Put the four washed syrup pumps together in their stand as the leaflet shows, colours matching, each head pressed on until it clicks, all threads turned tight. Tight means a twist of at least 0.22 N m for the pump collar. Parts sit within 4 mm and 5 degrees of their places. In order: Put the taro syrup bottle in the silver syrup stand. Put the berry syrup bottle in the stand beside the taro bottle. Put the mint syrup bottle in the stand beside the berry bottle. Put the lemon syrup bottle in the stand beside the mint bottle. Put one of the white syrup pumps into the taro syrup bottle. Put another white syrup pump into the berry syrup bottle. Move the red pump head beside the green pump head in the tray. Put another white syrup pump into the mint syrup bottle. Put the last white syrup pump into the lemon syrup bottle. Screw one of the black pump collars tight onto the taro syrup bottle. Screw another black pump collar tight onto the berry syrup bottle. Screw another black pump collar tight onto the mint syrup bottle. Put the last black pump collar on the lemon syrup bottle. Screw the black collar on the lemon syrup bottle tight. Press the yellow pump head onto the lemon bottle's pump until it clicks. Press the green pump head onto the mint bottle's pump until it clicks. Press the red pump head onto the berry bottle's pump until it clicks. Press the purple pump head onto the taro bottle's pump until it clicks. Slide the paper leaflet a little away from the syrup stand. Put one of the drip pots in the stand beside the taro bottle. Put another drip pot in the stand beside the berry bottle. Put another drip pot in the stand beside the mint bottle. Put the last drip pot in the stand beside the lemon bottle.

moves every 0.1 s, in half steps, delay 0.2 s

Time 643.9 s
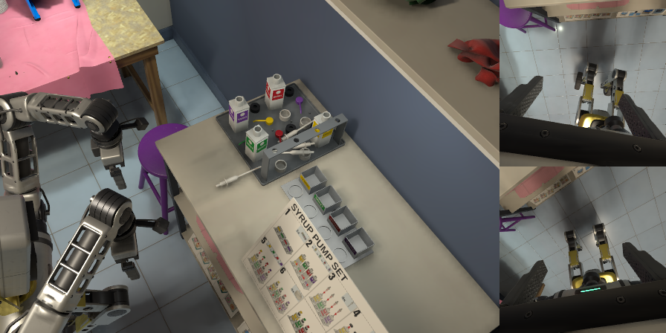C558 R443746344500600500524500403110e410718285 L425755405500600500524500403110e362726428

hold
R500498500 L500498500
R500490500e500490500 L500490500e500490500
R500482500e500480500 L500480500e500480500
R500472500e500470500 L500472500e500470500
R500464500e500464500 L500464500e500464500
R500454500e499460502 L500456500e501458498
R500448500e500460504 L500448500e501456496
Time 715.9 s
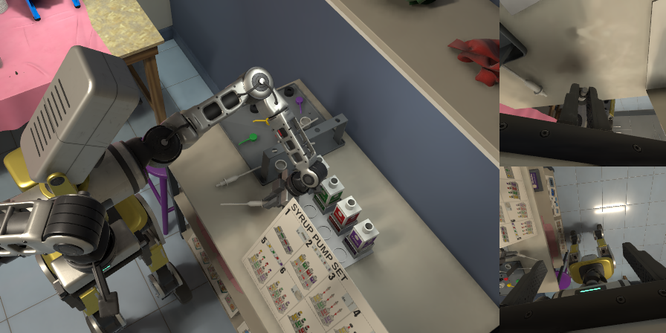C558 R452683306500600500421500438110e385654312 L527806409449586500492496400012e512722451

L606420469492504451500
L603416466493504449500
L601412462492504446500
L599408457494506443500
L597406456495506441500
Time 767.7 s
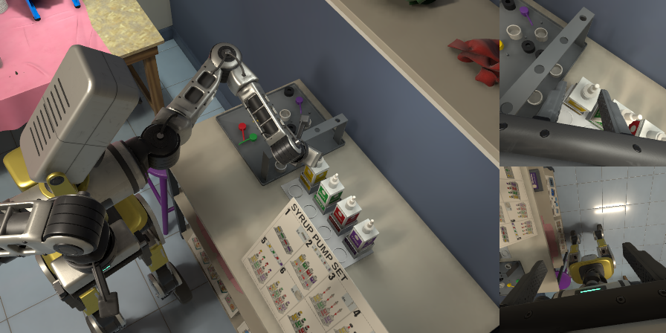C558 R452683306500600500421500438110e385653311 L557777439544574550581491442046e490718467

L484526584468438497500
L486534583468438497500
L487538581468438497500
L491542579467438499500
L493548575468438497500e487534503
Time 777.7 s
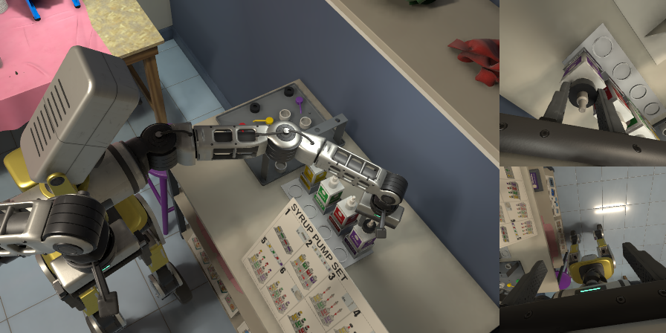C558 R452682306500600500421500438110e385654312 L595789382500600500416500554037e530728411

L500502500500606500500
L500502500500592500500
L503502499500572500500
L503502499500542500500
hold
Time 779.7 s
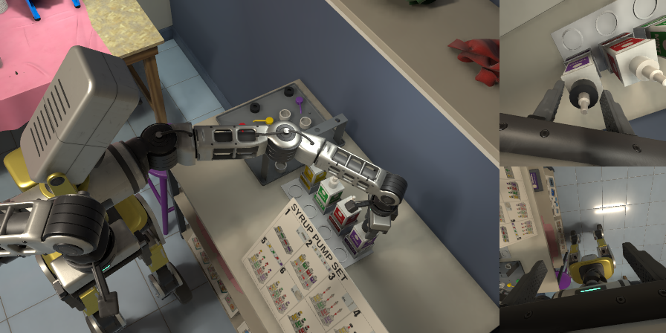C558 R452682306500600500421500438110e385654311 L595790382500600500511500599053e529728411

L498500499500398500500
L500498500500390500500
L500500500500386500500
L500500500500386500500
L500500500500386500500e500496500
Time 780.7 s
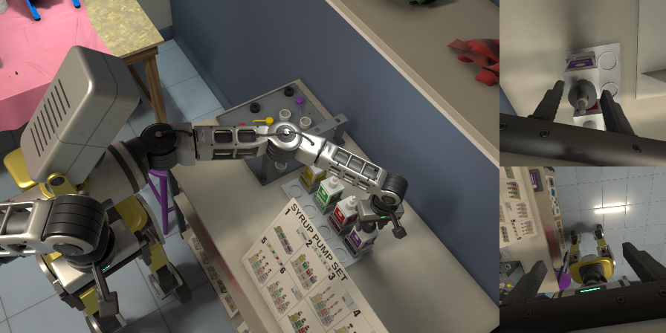C558 R452682306500600500421500438110e385654312 L595790382500600500402500479053e530727410

L500500500500388500500
L500500500500386500500
L500500500500386500500
L500500500500388500500
L500500500500388500500
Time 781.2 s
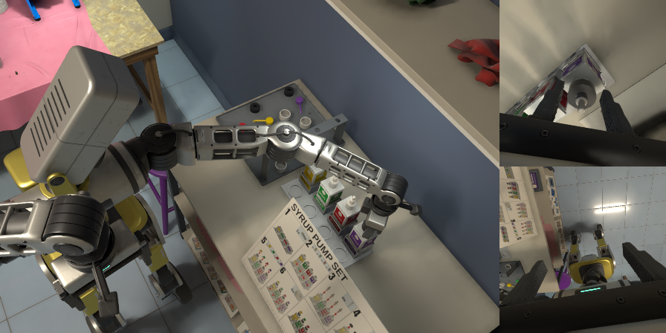C558 R452683306500600500421500438110e385654312 L595790382500600500469500405053e530727410

L500500500500386500500e500494500
L500500500500386500500
L500500500500388500500
L500502500500388500500
L500500500501386498500
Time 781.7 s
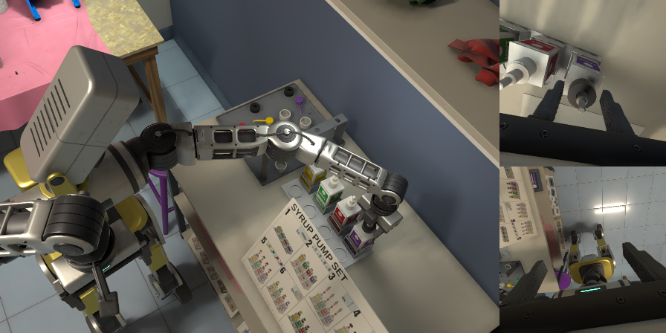C558 R452683306500600500421500438110e385654311 L595789382500600500567500425053e530726410

L500500500501386498500
L500500500500386500500e501494498
L500500500500390500500
L500498500500406500500
L500500500500428500500
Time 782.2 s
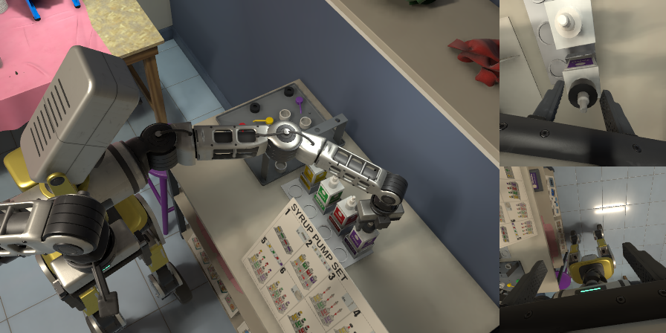C558 R452682306500600500421500438110e385654311 L595790382500600500598500520053e530727410

L500500500500458500500
L500500500
hold
hold
L500500500500500500460
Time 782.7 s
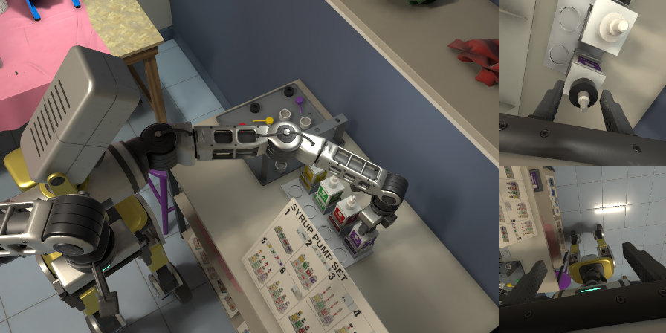C558 R452682306500600500421500438110e385654312 L595789382500600500580500560053e530726410

L500500500500500500460
L500500500500500500460
L500500500500500500490
L500500500500516500490
L500500500500542500490
L500500500500570500500
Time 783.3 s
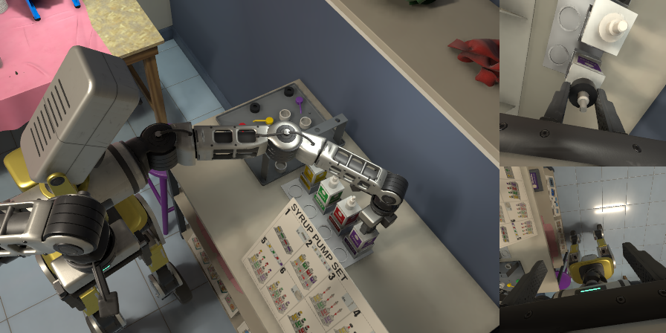C558 R452683306500600500421500438110e385654312 L595789382500600500580500559036e530727410

L500502500498594499500
L500502500498608499500
L500502500500612500500e499496502
L501502498500612500500
L501502498500612500500
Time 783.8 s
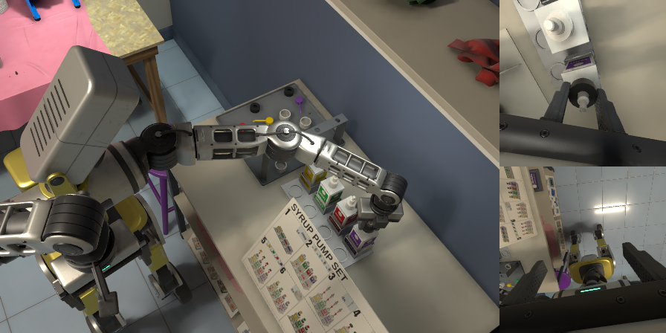C558 R452682306500600500421500438110e385654312 L595790382500600500599500486036e530727411

L503502499500614500500
L503502499500614500500
L501502498500612500500
L501502498500612500500e500496500
L502502501498614499500
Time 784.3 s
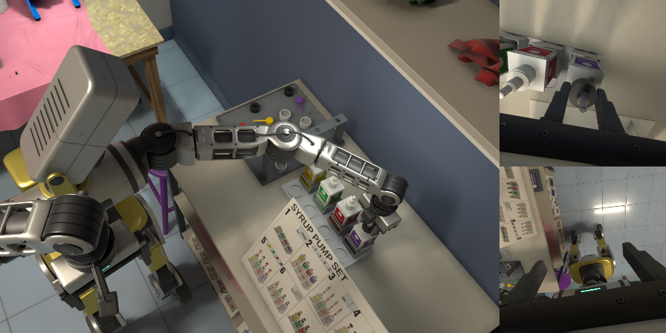C558 R452682306500600500421500438110e385654311 L595790382500600500539501408036e530727410

L503502499498614499500
L501502498500612500500
L501502498500612500500
L501502498500614500500
L501502498500614500500e499496502
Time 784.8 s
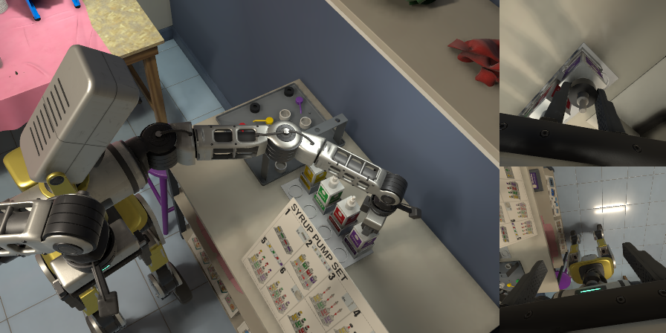C558 R452682306500600500421500438110e385654311 L595790382500600500440500420036e530727410

L501502498500612500500
L501502498500612500500
L501502498500614500500
L500502500498614499500
L502502501497612501500
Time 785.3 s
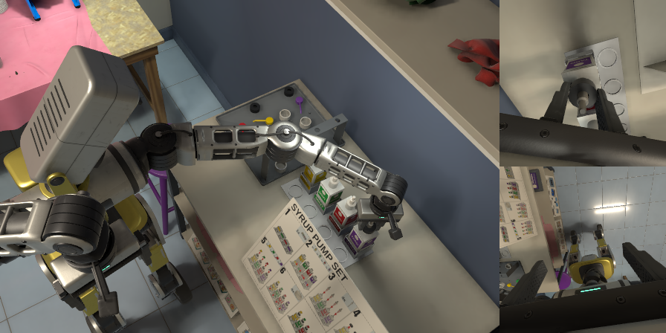C558 R452682306500600500421500438110e385654311 L595790382500600501401500511036e530727410

L503502499499612502500e498496495
L501502498500614500500
L501502498500614500500
L500502500500602500500
L500502500498584499500
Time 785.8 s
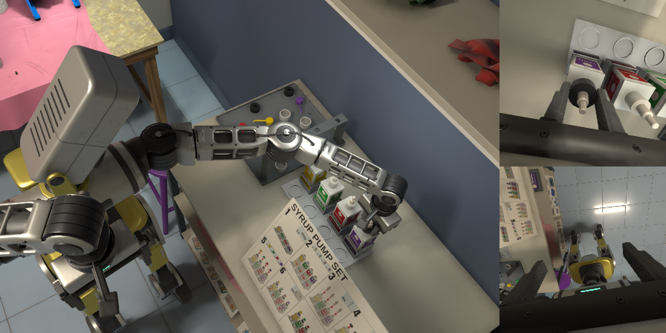C558 R452683306500600500421500438110e385654311 L595790382500600500459500591036e530727410

L500502500498558499500
L501502498500528500500
hold
hold
hold
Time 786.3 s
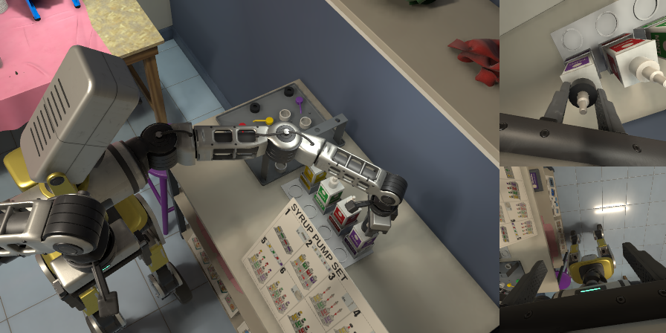C558 R452682306500600500421500438110e385654311 L595790382500600500513500599036e530728410

L500502500498500499517
hold
L502500501
hold
L500500500500484500500
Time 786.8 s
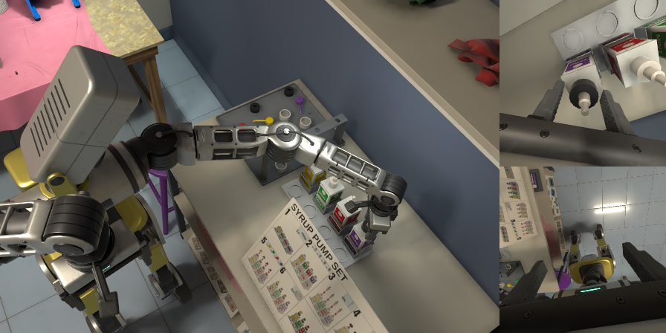C558 R452683306500600500421500438110e385654311 L595790382500600500513500599053e529728411

L500500500500460500500
L500500500500434500500
L500500500500410500500e500494500
L499500502500398500500
L500498500500394500500
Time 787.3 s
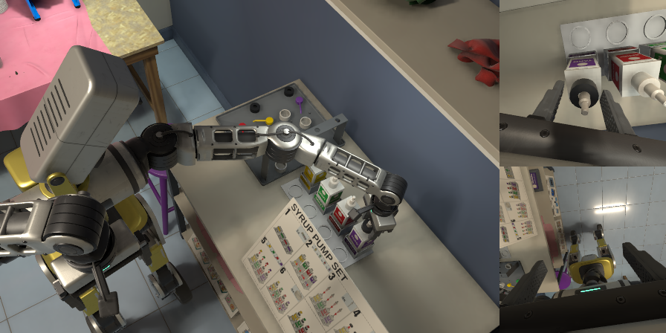C558 R452682306500600500421500438110e385654311 L595790382500600500477500597053e529728410

L500500500500392500500
L500500500500392500500
L500500500500392500500e500496500
L500500500500394500500
L500500500500394500500
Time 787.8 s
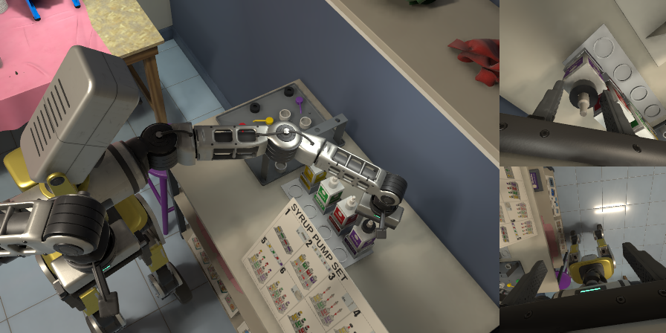C558 R452683306500600500421500438110e385654311 L595790382500600500406500535053e529728411

L500502500500392500500
L500500500500392500500
L500500500500394500500e502494496
L500500500500394500500
L500500500498392499500
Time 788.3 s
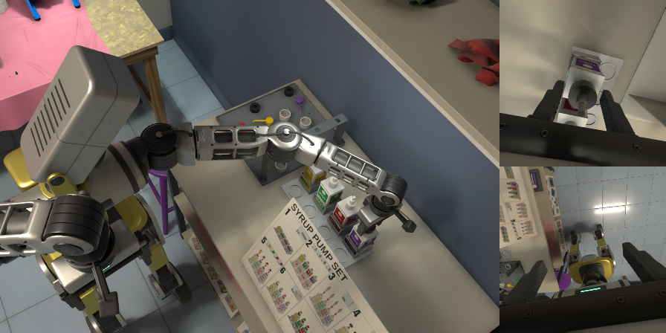C558 R452682306500600500421500438110e385654311 L595790382500600500419500441053e530728410

L500500500498402499500
L499500502500418500500
L500500500500446500500
L500500500500476500500
hold
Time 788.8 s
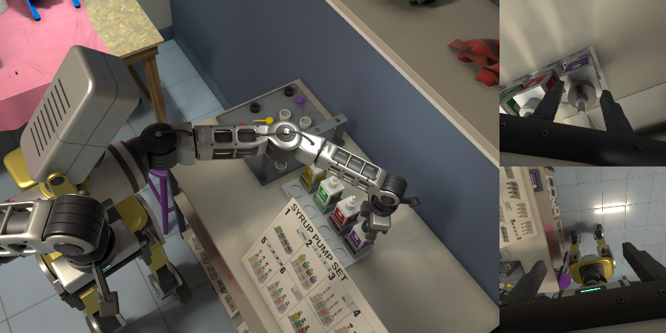C558 R452683306500600500421500438110e385654311 L595790382500600500492500400053e530727411

hold
L500500500500500500460
L500500500500500500460
L500500500500500500460
hold
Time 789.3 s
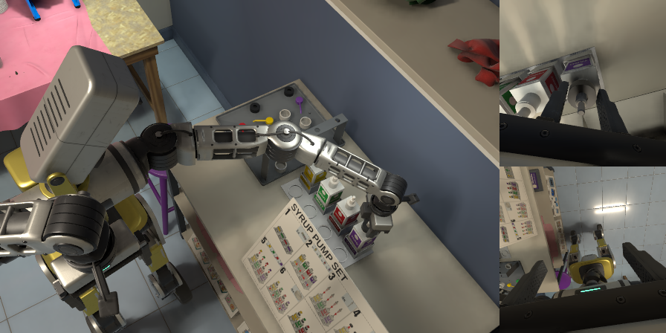C558 R452682306500600500421500438110e385654311 L595790382500600500498500400037e530727410

L500500500500504500500
L500500500500524500500
L500500500500550500500
L500500500500574500500
L500500500500590500500e504496497
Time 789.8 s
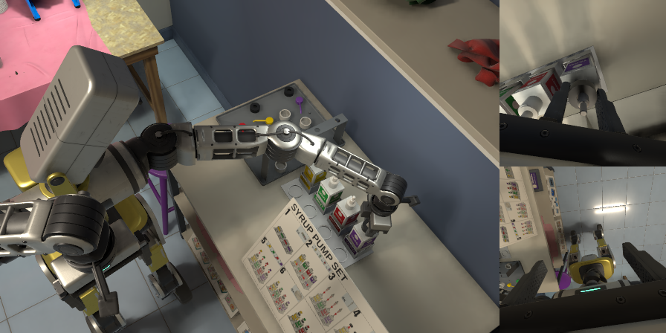C558 R452682306500600500421500438110e385654311 L595790382500600500486500401037e530727411

L500500500500598500500
L501500498500600500500
L500500500500600500500
L500500500500600500500
L500500500500600500500
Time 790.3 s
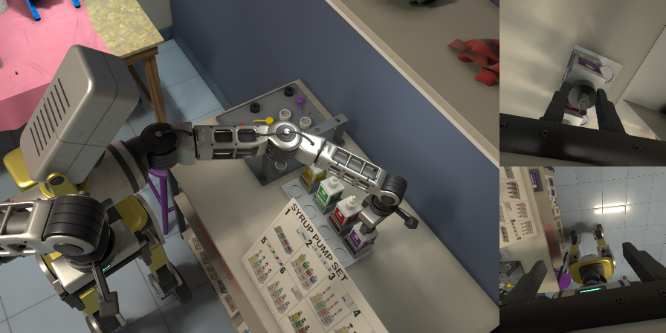C558 R452683306500600500421500438110e385654311 L595790382500600500416500445037e530727410

L500500500501600498500
L500500500501600498500e501494503
L502500501500596500500
L503500499500582500500
L501500498501566498500
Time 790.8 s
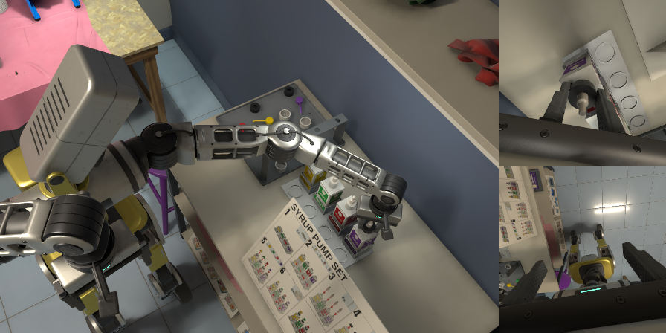C558 R452682306500600500421500438110e385653311 L595790382500600500406500533037e529728411

L501500498501540498500
hold
hold
hold
L501500498500506500516
